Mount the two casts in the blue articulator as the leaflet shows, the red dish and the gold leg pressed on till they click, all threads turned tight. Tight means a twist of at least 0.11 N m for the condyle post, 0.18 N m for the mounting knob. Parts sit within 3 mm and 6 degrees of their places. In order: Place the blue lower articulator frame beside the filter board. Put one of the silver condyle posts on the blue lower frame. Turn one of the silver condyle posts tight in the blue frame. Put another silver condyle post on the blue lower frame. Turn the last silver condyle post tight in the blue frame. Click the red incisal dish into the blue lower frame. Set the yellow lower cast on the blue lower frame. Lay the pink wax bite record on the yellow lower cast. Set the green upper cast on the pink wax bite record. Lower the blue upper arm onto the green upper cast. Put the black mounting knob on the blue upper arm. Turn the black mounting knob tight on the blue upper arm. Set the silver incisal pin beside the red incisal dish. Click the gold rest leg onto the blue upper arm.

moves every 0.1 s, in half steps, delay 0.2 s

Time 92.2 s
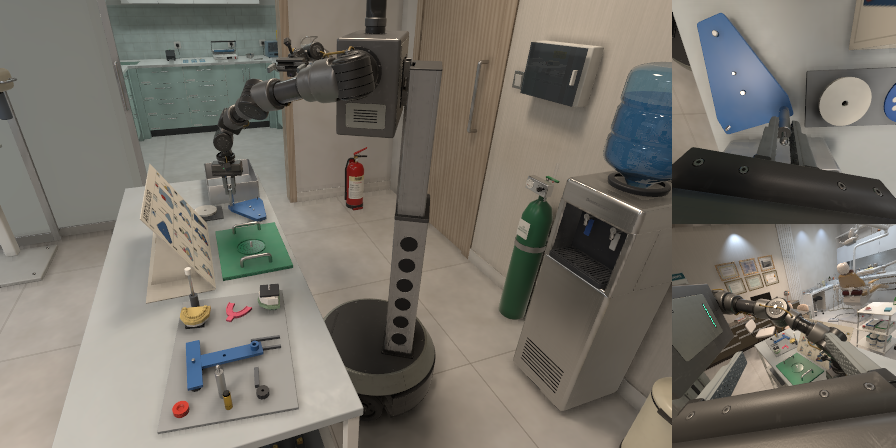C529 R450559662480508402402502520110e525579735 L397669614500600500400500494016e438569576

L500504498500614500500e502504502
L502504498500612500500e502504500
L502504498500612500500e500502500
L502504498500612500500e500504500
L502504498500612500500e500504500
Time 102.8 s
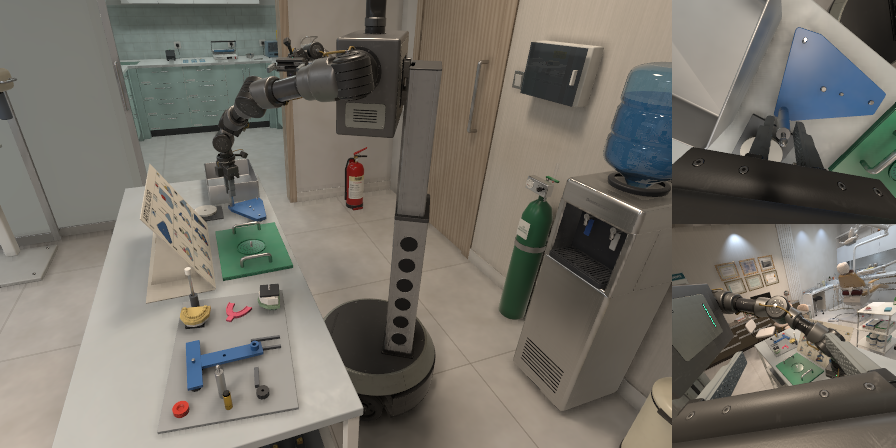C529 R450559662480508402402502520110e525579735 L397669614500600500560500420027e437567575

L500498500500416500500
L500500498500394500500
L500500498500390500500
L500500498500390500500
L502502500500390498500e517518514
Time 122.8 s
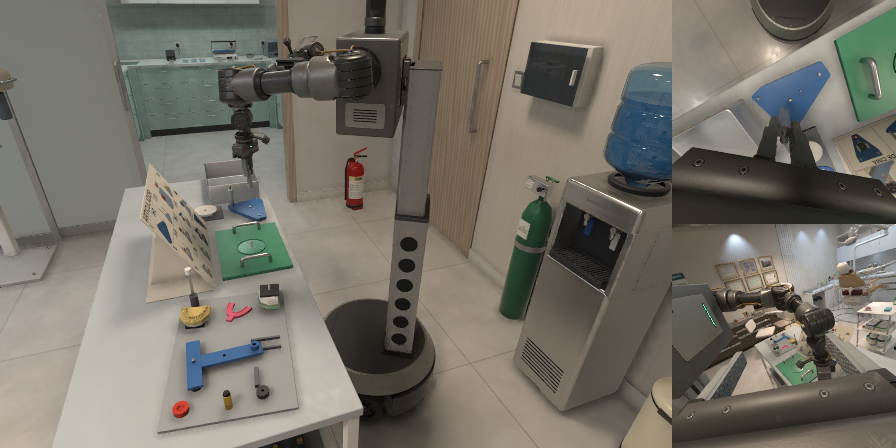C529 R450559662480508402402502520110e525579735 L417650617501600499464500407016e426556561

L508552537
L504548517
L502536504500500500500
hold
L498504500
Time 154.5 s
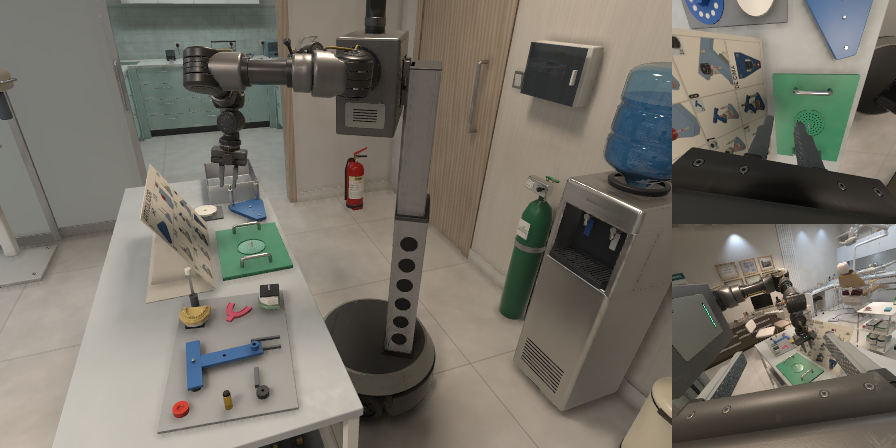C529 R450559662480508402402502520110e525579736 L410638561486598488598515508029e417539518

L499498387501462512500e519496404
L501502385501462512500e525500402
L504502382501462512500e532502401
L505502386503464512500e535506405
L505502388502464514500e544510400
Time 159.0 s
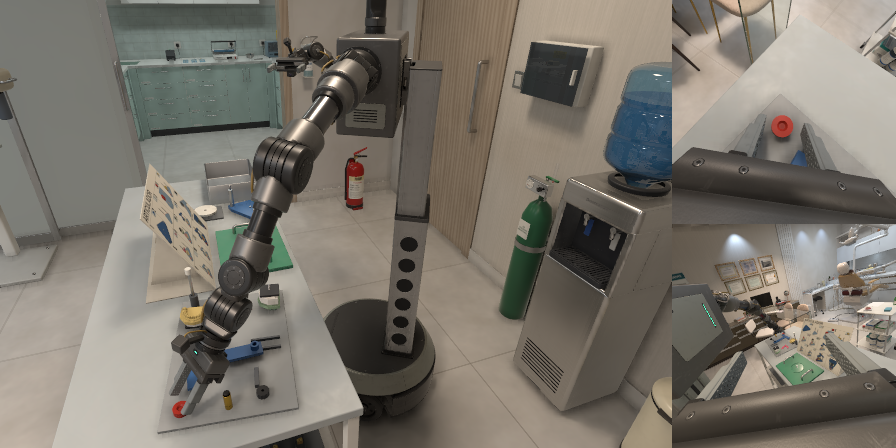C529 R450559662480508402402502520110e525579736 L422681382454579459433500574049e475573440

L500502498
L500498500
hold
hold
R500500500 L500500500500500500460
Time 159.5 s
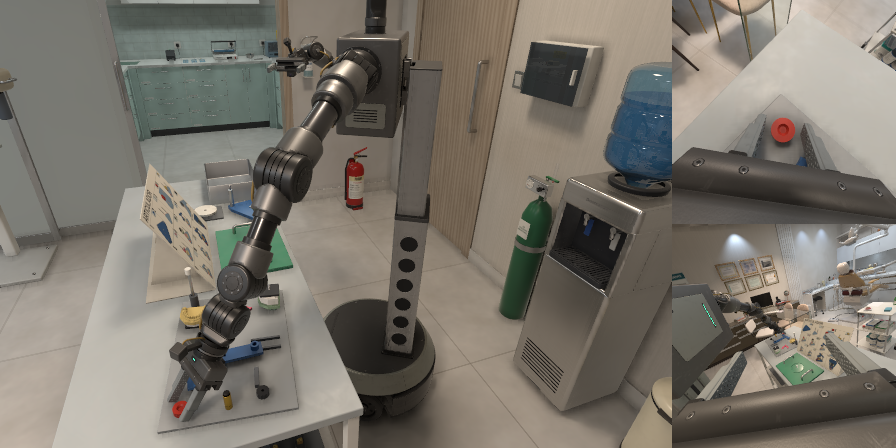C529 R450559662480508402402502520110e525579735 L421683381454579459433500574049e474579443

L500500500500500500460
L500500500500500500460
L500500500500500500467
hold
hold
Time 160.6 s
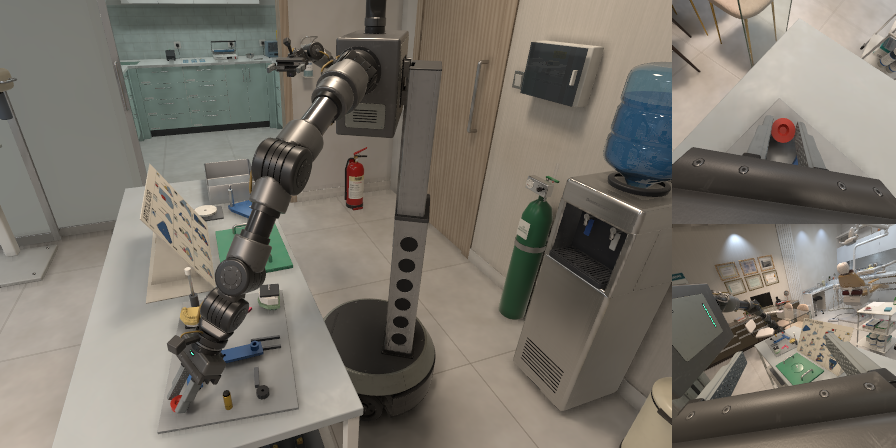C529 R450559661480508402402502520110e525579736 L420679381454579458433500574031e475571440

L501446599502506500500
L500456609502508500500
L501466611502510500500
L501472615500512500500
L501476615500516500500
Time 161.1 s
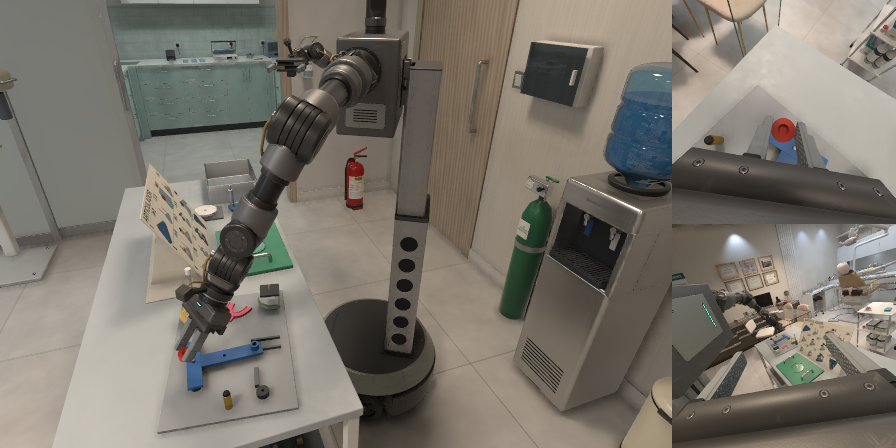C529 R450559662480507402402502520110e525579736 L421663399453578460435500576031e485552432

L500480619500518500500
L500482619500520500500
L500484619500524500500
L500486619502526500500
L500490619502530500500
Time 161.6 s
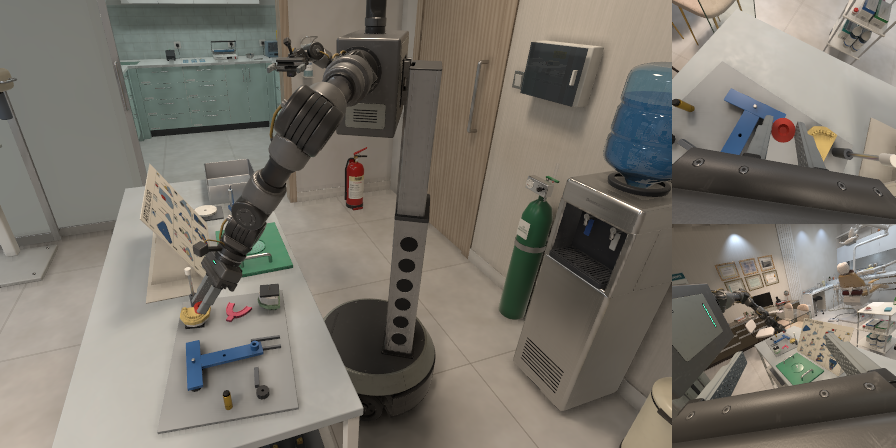C529 R450559662480508402402502520110e525579736 L422656431447578467447500585031e489548430

L500492621500532500500
L500494621500534500500
L500492621500536500500
L502494623502538500500
L502496621500540500500e460524516
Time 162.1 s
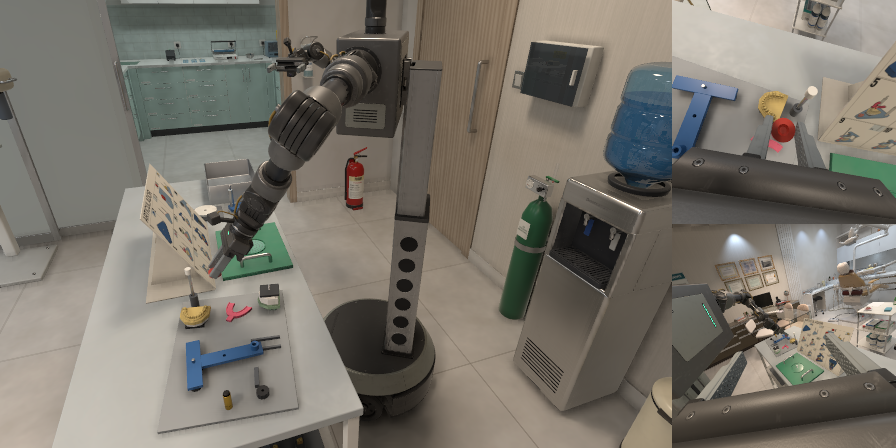C529 R450559662480508402402502520110e525579736 L422653462441578481471500596031e485551432

L502498621500540500500
L500498623500540500500
L506502623502540498500
L504502621502538500500
L504502619500536500500
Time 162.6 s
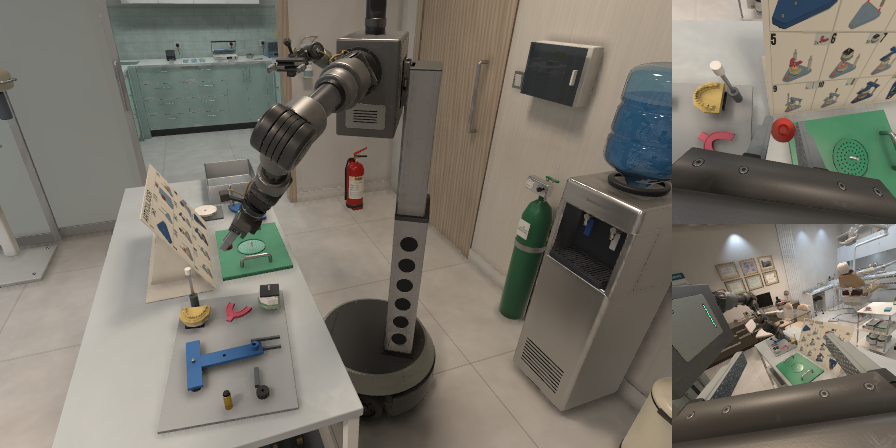C529 R450559662480508402402502520110e525579736 L423652493438579503505501600031e475558436

L504504621500536500500
L504504621500534500500e434536553
L504508621500530500500e426534562
L504508621500528500500e425534572
L506512620502526500500e429534578
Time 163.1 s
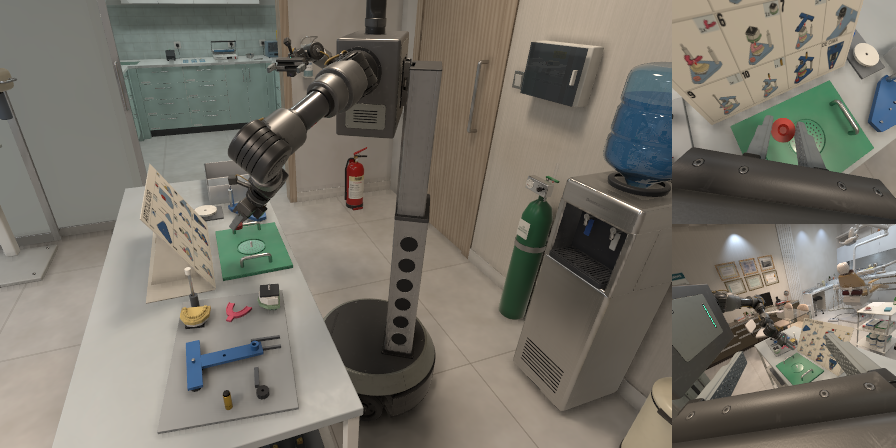C529 R450559662480508402402502520110e525579736 L424653524442579522537500593031e461568446

L507514618500522500500e430534587
L507516618500518498500
L505516617500516498500
L505522613500514500500
L503528613500510500500
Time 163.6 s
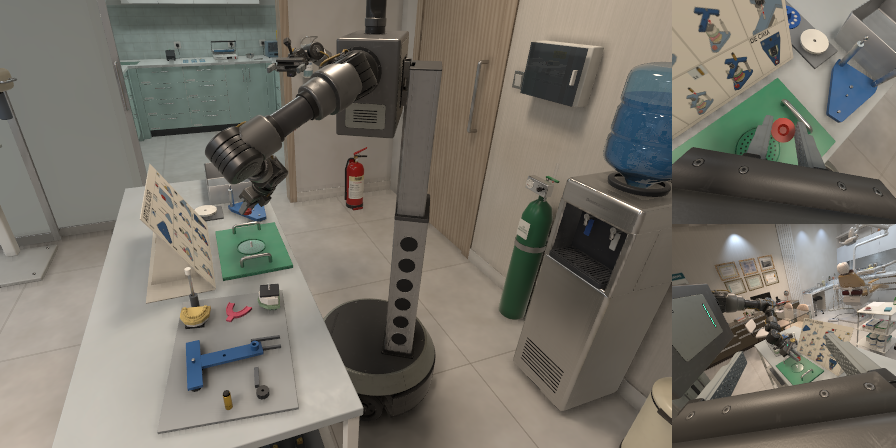C529 R450559662480508402402502520110e525579736 L425656555449579534556500583031e442577468

L505534611500508500500e465536615
L504540603500506500500
L504546591500504500500
L504550567500504500500
L503550543
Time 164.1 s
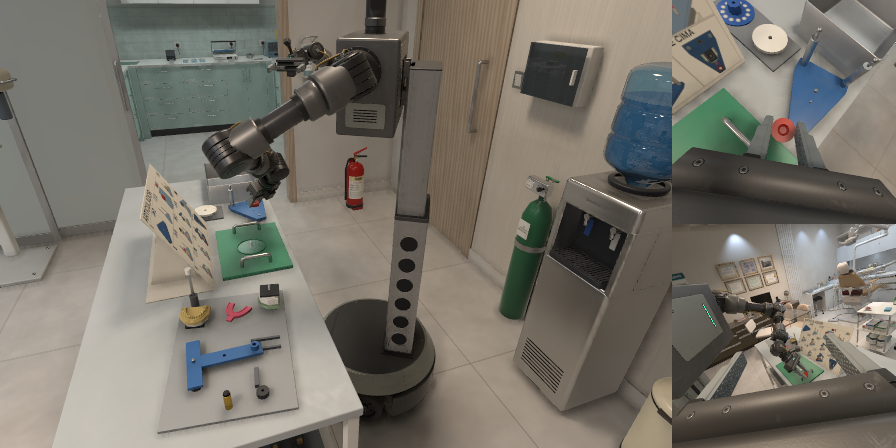C529 R450559662480508402402502520110e525579736 L426664584452579539563500578031e432587496

L502546518
L500532504
L500516498
hold
hold
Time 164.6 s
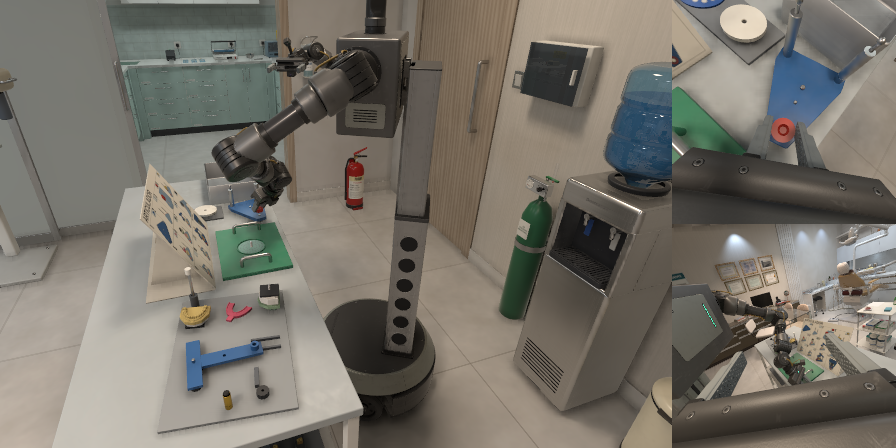C529 R450559662480508402402502520110e525579736 L426675594453579539564500576031e434594508

hold
L500502500
L502506500
L502510500
L500512500
L500514500
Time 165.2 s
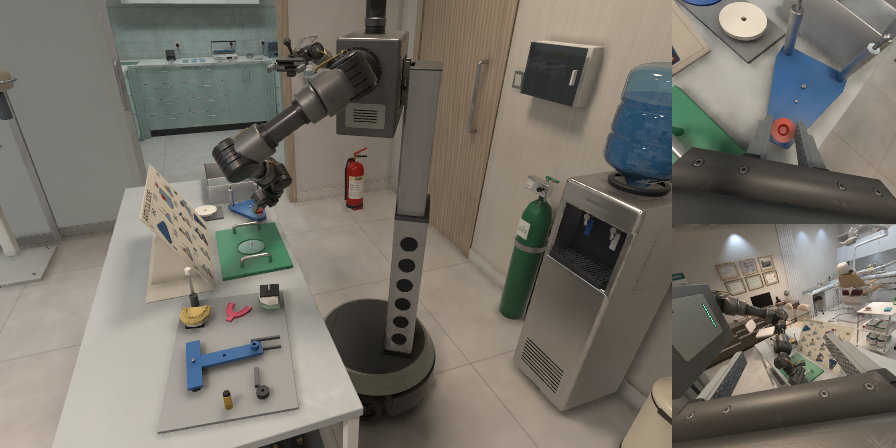C529 R450559662480508402402502520110e525579736 L426677594453579540564500576031e434594508

L500516500
L500516500
L500514500
L498516500
L498520502
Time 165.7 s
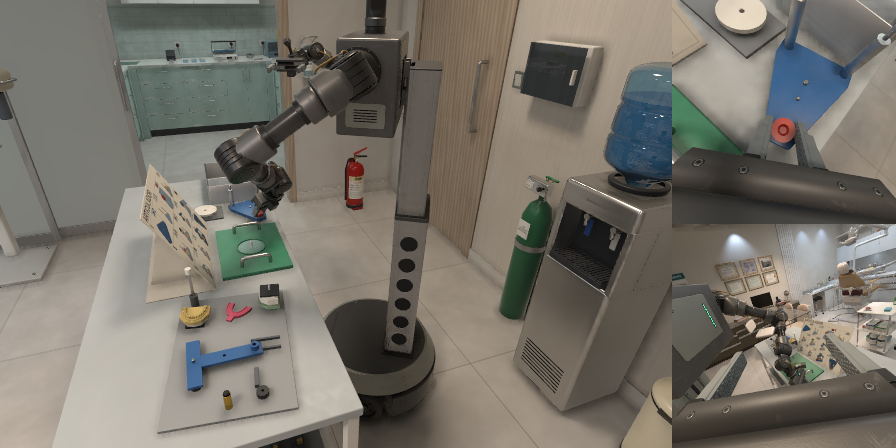C529 R450559662480508402402502520110e525579736 L426680594453579540564500576031e435596509

L498522502
hold
hold
hold
hold
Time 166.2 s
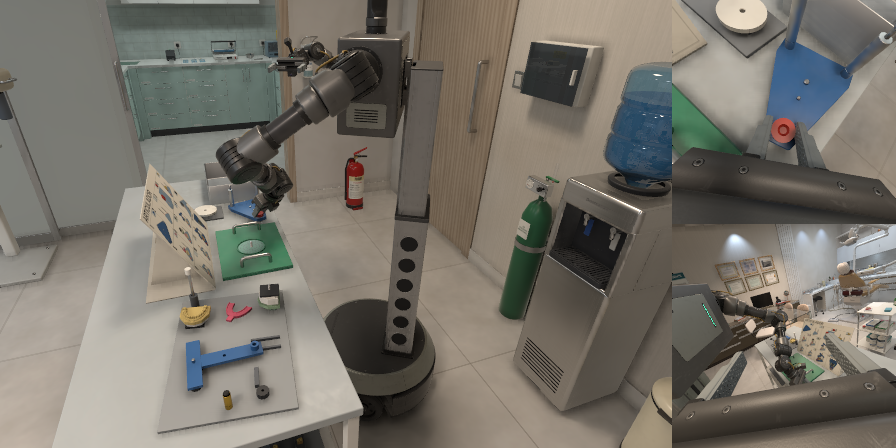C529 R451559661480508402402502520110e525579735 L426681594452578540564500577031e435596509

L500508500
L502500498
L502496498
L502494498
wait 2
R500500498
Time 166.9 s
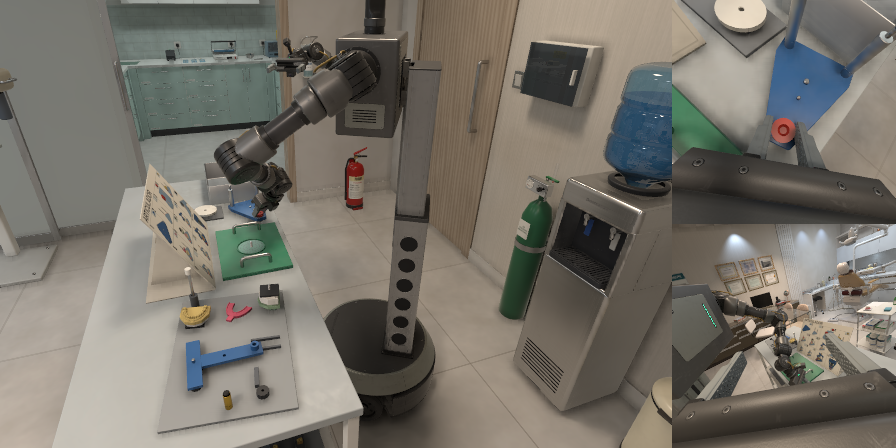C529 R450559662480508402402502520110e525579736 L426681594453579540564500576031e435596509

hold
hold
L500496498500500500512
hold
hold
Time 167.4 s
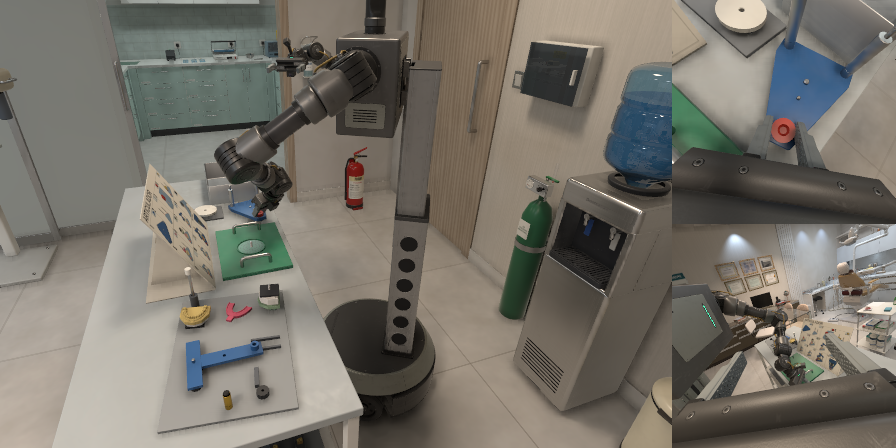C529 R450559662480508402402502520110e525579735 L426680594453579539564501576031e435596509

R502500500 L502502500
L504490496
L513470489
L520450480
L528436471e490472463
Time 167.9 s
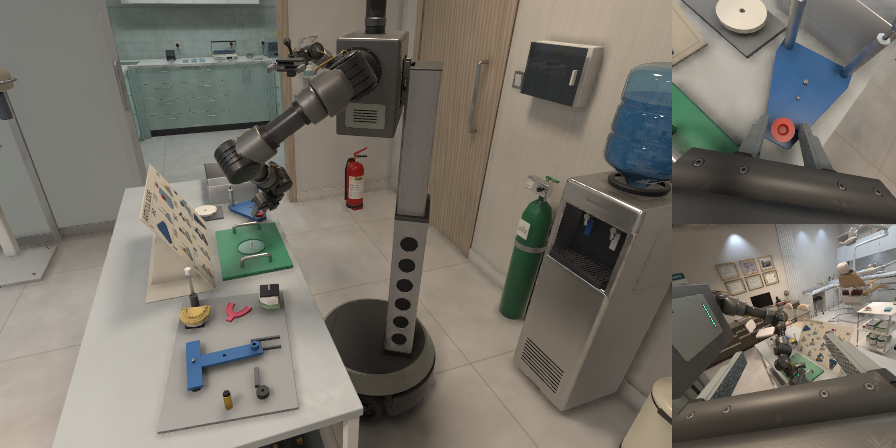C529 R450559662480508402402502520110e525579736 L427679594453579539564501576043e434596508

L525426455e490464448
L523422438e492456433
L517424421e500452415
L510432411500502498500e511446401
L503440402e527446388
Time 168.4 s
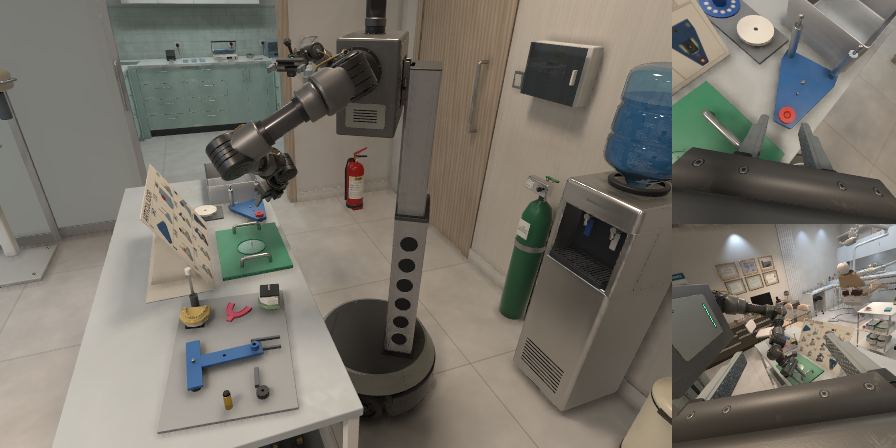C529 R450559662480507402402502520110e525579736 L432665586453579540565500576043e432588497

L500448395500502500500e542446378
L498456395500502500500
L494460391500504500500
L490464392500504500500
L489468390500506500500
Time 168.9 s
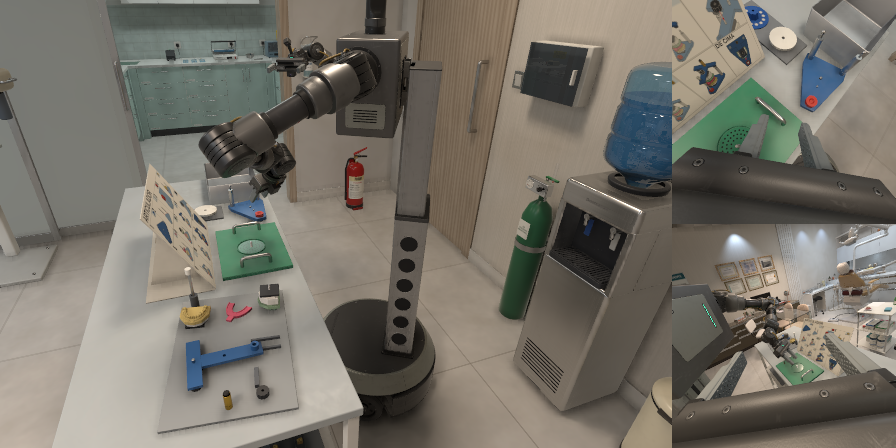C529 R450559662480508402402502520110e525580736 L434648559454579540566500575043e440574468

L489474390498506500500
L487478388498506500500
L483480387500508500500
L483484385500510498500
L483488385498510498500
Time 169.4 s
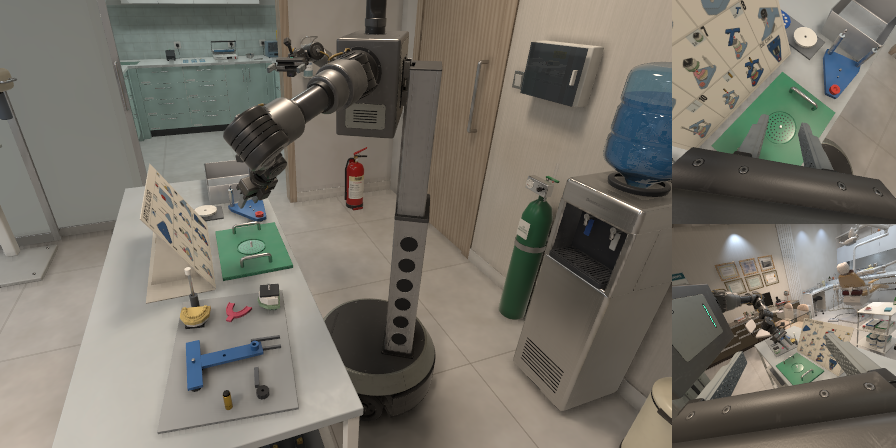C529 R450559662480508402402502520110e525579736 L431640531456579542569500572043e465558441

L481494387498510500500
L481498389498512500500
L481500389498514498500
L479502389500514498500
L477508389500516500500
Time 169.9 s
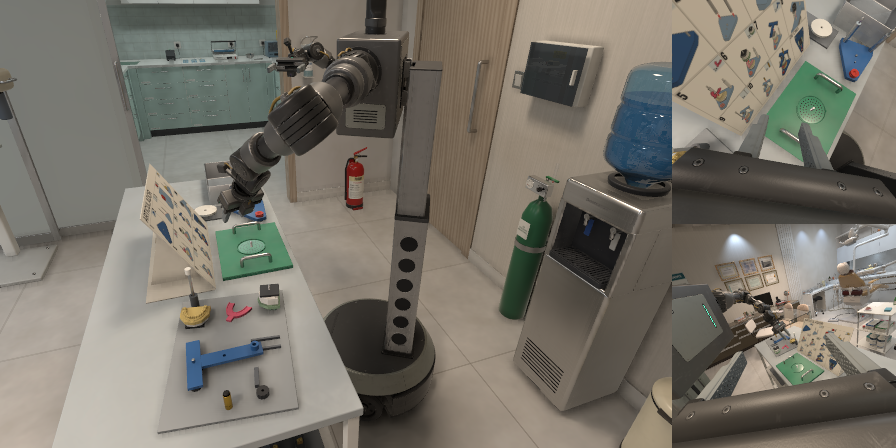C529 R450559662480508402402502520110e525579736 L427637502461580545576501565043e488547431

L476514391498518500500
L476518391498520500500
L476524395500520498500
L474530394500522500500
L473540400500522500500
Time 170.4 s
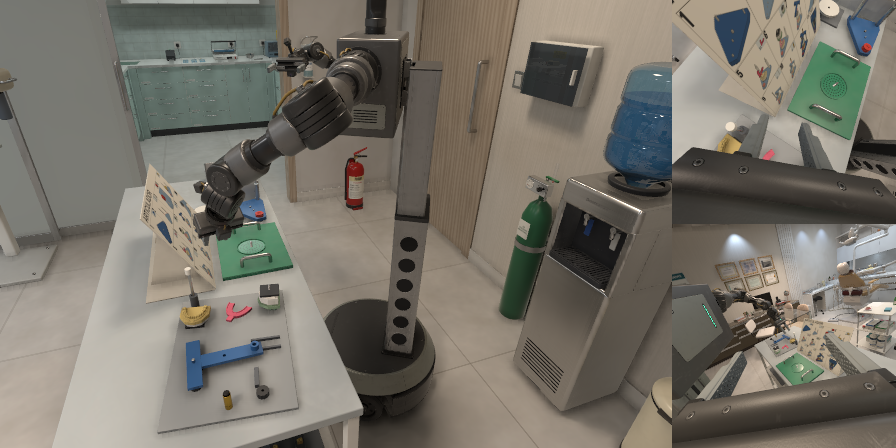C529 R450559662480508402402502520110e525579736 L421640474468580550585500553043e493545429

L473550402500524500500e420536527
L474564414500526500500e403550541
L470574430500526502500e395570554
L477584457500526500500e406590566
L483578486502524500500e430594562
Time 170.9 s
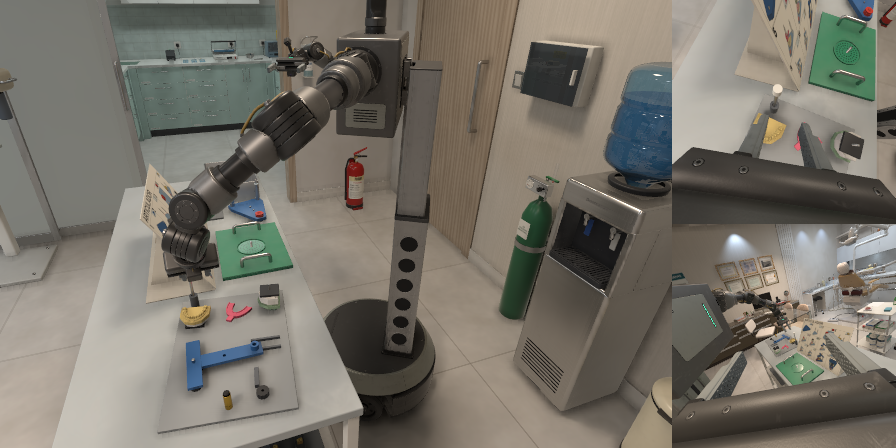C529 R450559662480508402402502520110e526579736 L414650448480580557594500534043e476553435

L493566509502518500500e458584554
L500552518500512500500
L500536516
hold
hold
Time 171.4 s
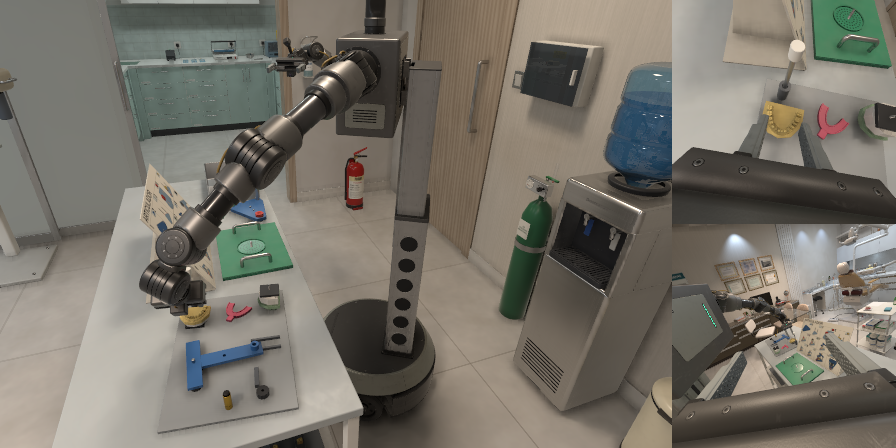C529 R450559662480508402402502520110e525579736 L410668444491579561599500516043e460574450

hold
hold
L500504502500500500540
L499506506500500500540
L499508506500500500540
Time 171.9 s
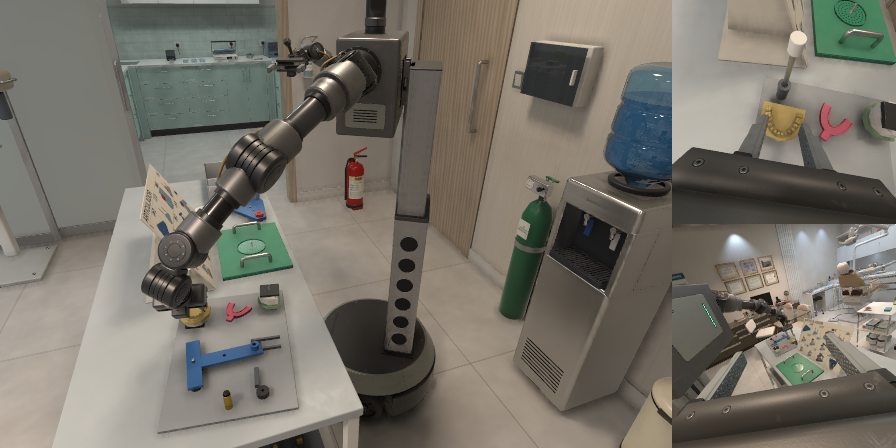C529 R450559662480508402402502520110e525579736 L410670445491579561599500515043e459576451

L498508504500500500531
L499508506
L499508506
L499508506
L497510506500502500500
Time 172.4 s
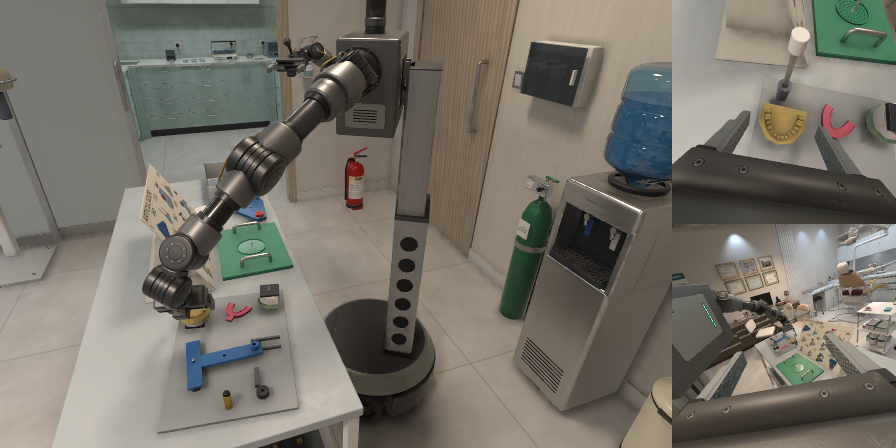C529 R450559662480508402402502520110e525579736 L410672447491579561599500515090e459578452

L496524514
L497540522
L497542524
L498530516
L499516508
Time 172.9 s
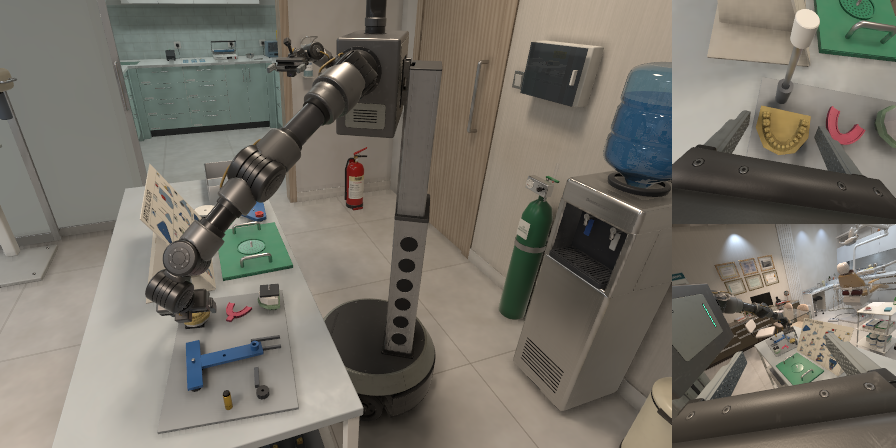C529 R450559662480508402402502520110e525579736 L409679450492579561599499514090e458584456

hold
hold
hold
L500500500500500500460
L500500500500500500460
L500500500500500500460
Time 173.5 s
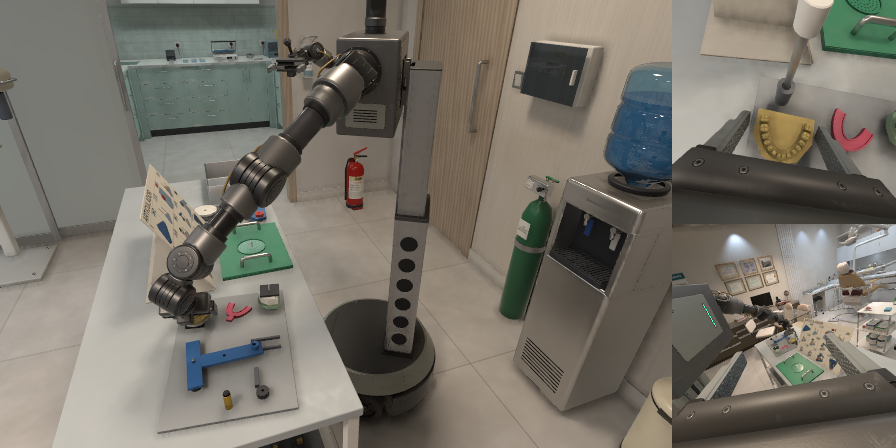C529 R450559662480508402402502520110e525579736 L409682452491579561599500514090e457589460

L500500500500500500460
L500500500500500500490
L500500500500500500490
L500496500500500500490
L500474500
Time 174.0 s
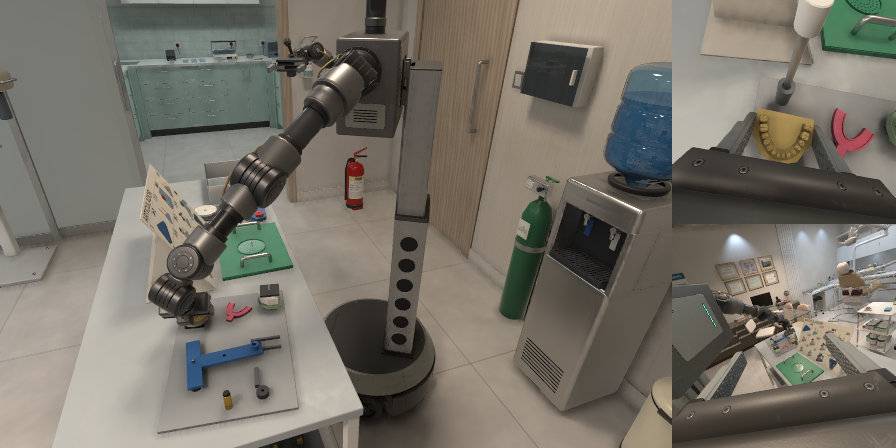C529 R450559662480508402402502520110e525579736 L409682452491579561599500514073e457590460

L500448500
L500420498
L502406500
L502394498
L502390500500500500500
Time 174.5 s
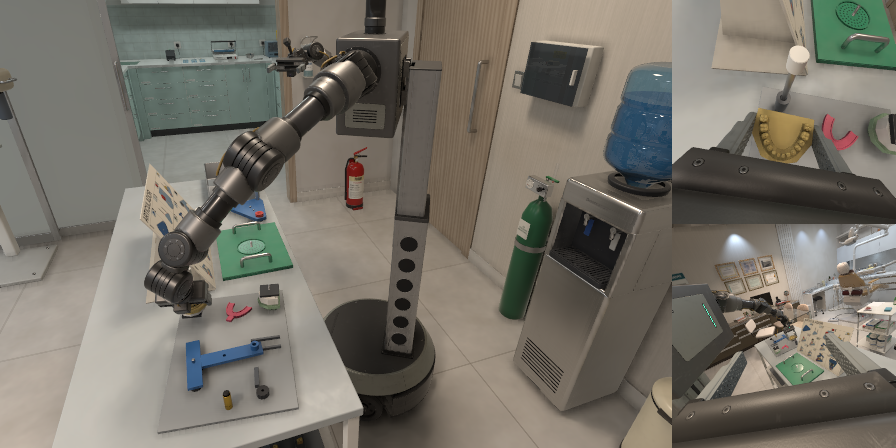C529 R450559661480508402402502520110e525579736 L409670452491579561599500515073e458575451

L499386506
L496392520
L491408547
L485430577
L483452599502500500500
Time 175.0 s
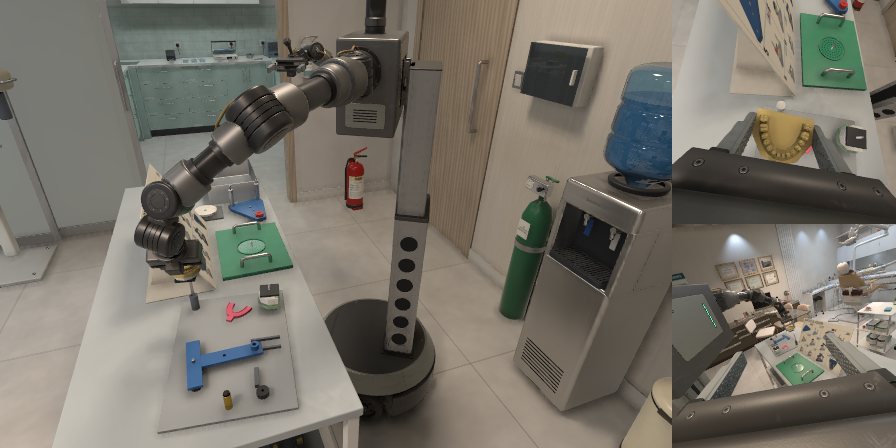C529 R450559662480508402402502520110e525579736 L409646453490579560599500515073e465550440

L483468609502498500500
L487484609500496500500
L491492612500494500500
L495498610502492500500
L495502612502492500500
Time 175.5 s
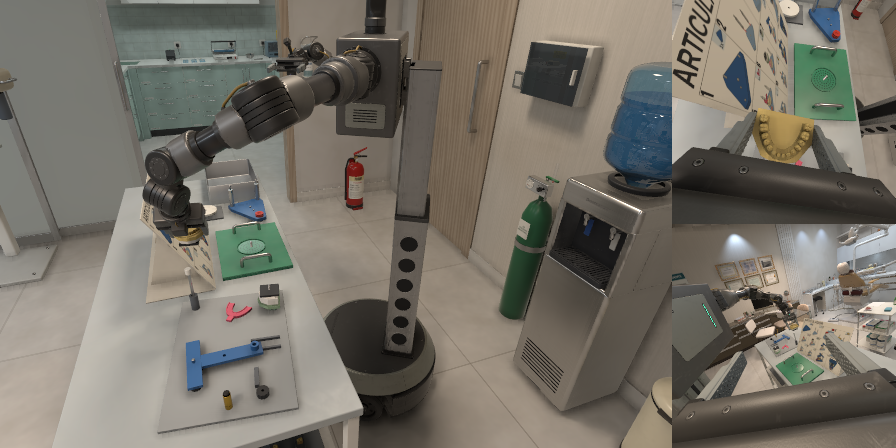C529 R450559662480508402402502520110e525579736 L405635480490579560599500517073e469545438

L497506610500490500500
L499510611500488500500
L501512611502486500500
L501514611502486500500
L504518609500484500500
